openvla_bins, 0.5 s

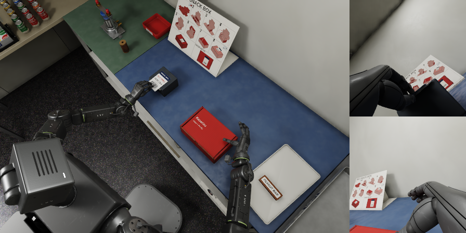R 258 68 1042, -37 -50 78, 69 -72 -13, 81, tips 13 -11 103, 18 89 104, 4 89 106, -10 90 102, -24 88 86. L -128 -159 1269, 72 -36 60, -24 67 70, 0, tips 13 -36 104, 18 -47 106, 3 -48 105, -11 -46 103, -23 -44 91. Base. Camera 1979, -12 -43 -90

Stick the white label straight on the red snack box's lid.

128 128 128 128 128 128 255 128 128 128 128 128 128 128 128 128 128 128 128 128 128 128 123 111 92 128 128 128 0 128 125 126 128 130 127 128 129 127 128 129 128 128 129 128 128 128 128
